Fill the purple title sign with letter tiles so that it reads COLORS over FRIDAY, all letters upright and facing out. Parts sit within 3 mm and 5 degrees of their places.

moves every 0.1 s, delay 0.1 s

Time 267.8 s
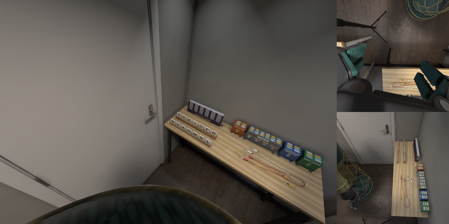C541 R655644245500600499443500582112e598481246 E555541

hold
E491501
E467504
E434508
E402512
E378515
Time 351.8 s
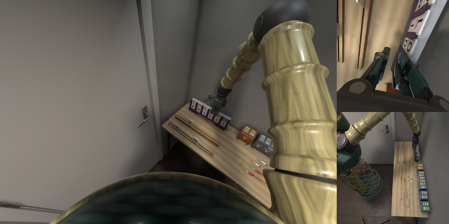C548 R588683416501600500568499574024e570524353 E502548

R451512492
R451512492
R451512492e470506503
R451512492
R451512492
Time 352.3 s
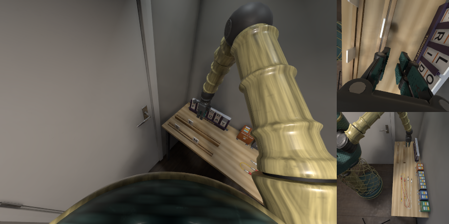C548 R559690411501600500568499574024e552527356 E502548

R451512491
R450512492
R450512492
R453513493
R456514492
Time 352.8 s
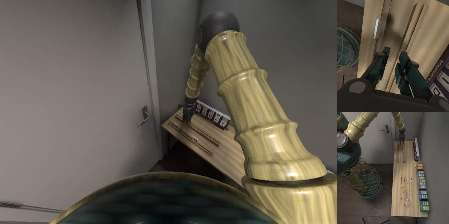C548 R532697407501600500568499574024e531531355 E502548

R464518493
R478523497e491520504
R490524499e499521506
R498519500e500515504
R500510500e501510503
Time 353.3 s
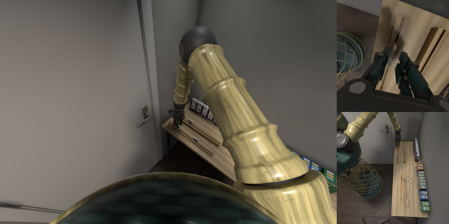C548 R517708405501600500568500574024e520541356 E502548

R500503500e502503501
Re501500500
hold
hold
hold
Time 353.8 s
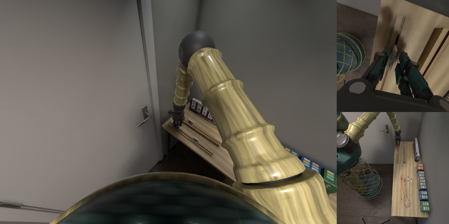C548 R517710405501600500568499574024e520543357 E502548

R500500499500500500476
hold
hold
hold
R500497500
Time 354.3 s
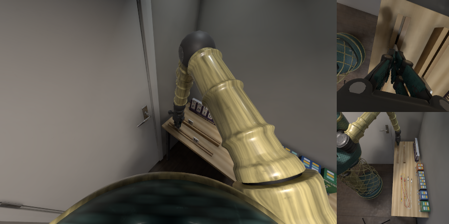C548 R517710405501600500568500574004e520543357 E502548

R499487500
R499474500
R500461500
R503454499
R514453501
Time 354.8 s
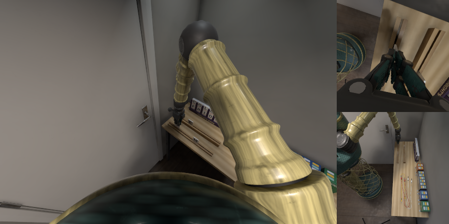C548 R517700405501600500568499574004e520534354 E502548

R527457501
R540469501
R549481502
R554489503
R555492503e544493503
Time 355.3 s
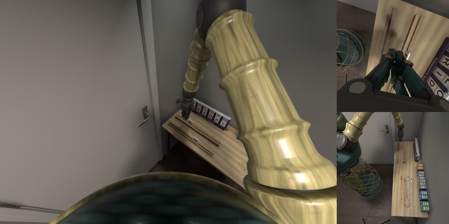C548 R533681405500600500568499574004e531517350 E502548

R554494501
R555494501
R555494502
R554493503
R554493502
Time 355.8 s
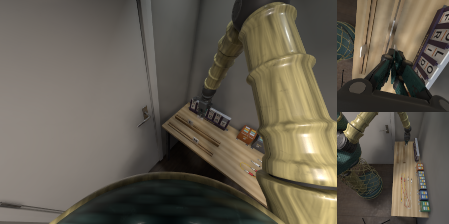C548 R563678406500600500568500574004e554514350 E502548

R555493502e541499495
R555493502
R554494502
R551494501
R548495502
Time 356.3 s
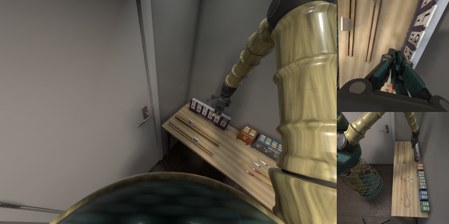C548 R592674407500600500568500574004e575514347 E502548

R540500501
R531506501
R517511501
R506511501e508510503
R500507499
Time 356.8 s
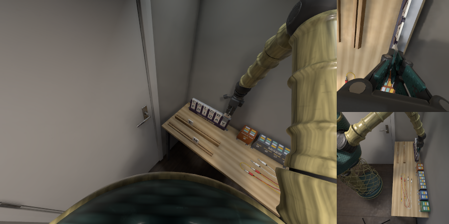C548 R611675408500600500568500574004e588518346 E502548

hold
hold
hold
R499503501
R499506501
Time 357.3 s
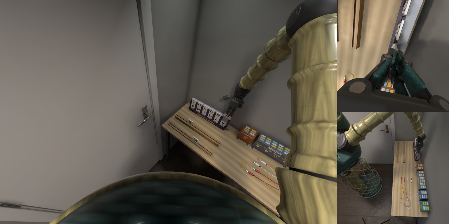C548 R612677408500600500568500574004e589519346 E502548

R500509501
R500512500
R500517499
R499519500
R499517500
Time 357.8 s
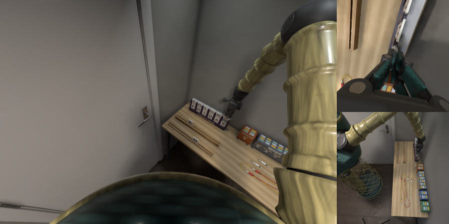C548 R612683408500600500568500574004e590524348 E502548

R500512500
R500505500
hold
hold
R500500500500500500518
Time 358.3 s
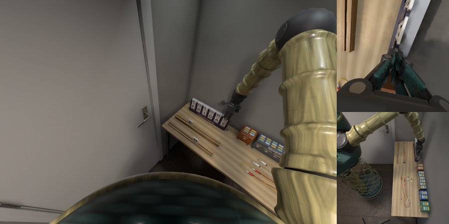C548 R612689408500600500568500574004e590529350 E502548

hold
hold
hold
R499494499
R499484499
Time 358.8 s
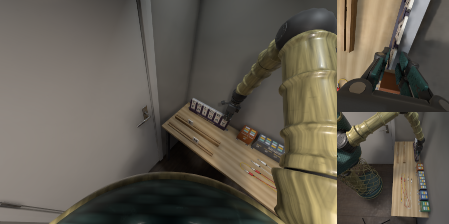C548 R612689408500600500568500574024e590529350 E502548

R498473499
R497464497
R493460494500500500535e495467485
R489459489e493464483
R485462484500500500540e489463482
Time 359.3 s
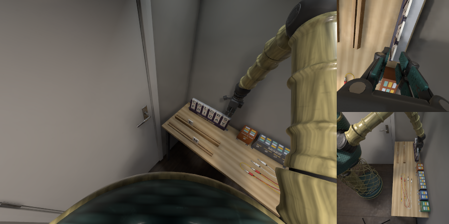C548 R611677407500600500568499574024e588516345 E502548

R482464480499500500540e486463482
R481468479499500500540
R483473482499500500532
R486479486
R490485490
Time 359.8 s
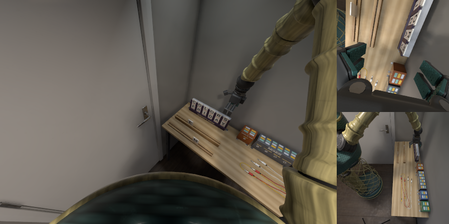C548 R602656397501600500568499574112e582497335 E502548

R494492494
R497497497
hold
hold
hold
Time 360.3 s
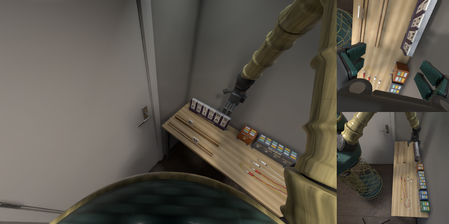C548 R599652394501600500568500574112e579493333 E502548

hold
hold
hold
hold
hold
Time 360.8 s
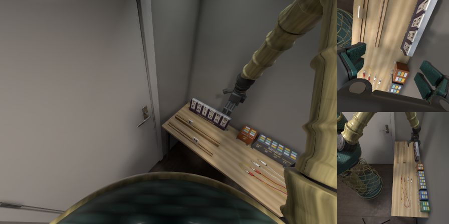C548 R599652394500600500568500574112e579493333 E502548

R500499500
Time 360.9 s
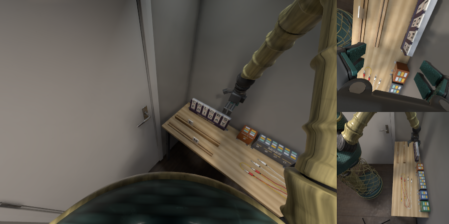C548 R599652394500600500568500574112e579493333 E502548

done
